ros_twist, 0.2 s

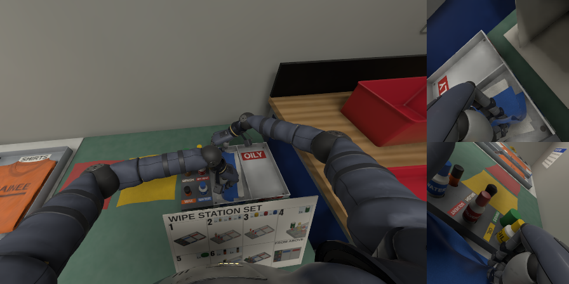R 576 -95 64, 0 12 -99, 1 99 12, 0, tips 15 32 125, 22 47 125, 4 46 125, -13 47 122, -28 49 109. L 393 -92 63, 1 25 -97, 1 97 25, 0, tips 16 -38 124, 22 -52 126, 4 -51 125, -13 -48 122, -27 -49 110. Base. Head -8 50. Camera 127 -11 687, 64 -9 -77, -14 -99 0

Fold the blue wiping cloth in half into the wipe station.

right_twist: {linear: {x: 0.001, y: -0.049, z: 0.081}, angular: {x: -0.08, y: -0.01, z: 0.02}}
right_gripper: {position: 0.000}
right_thumb: {thumb_x: 0.000, thumb_y: 0.000, thumb_z: 0.000}
right_index: {index_x: 0.000, index_y: 0.000, index_z: 0.000}
right_middle: {middle_x: 0.000, middle_y: 0.000, middle_z: 0.000}
right_ring: {ring_x: 0.000, ring_y: 0.000, ring_z: 0.000}
right_little: {little_x: 0.000, little_y: 0.000, little_z: 0.000}
left_twist: {linear: {x: 0.004, y: -0.058, z: 0.080}, angular: {x: -0.18, y: 0.03, z: 0.01}}
left_gripper: {position: 0.000}
left_thumb: {thumb_x: 0.000, thumb_y: 0.000, thumb_z: 0.000}
left_index: {index_x: 0.000, index_y: 0.000, index_z: 0.000}
left_middle: {middle_x: 0.000, middle_y: 0.000, middle_z: 0.000}
left_ring: {ring_x: 0.000, ring_y: 0.000, ring_z: 0.000}
left_little: {little_x: 0.000, little_y: 0.000, little_z: 0.000}
cmd_vel: {linear: {x: 0.000, y: 0.000}, angular: {z: 0.00}}
head: {pan: 0.00, tilt: 0.00}
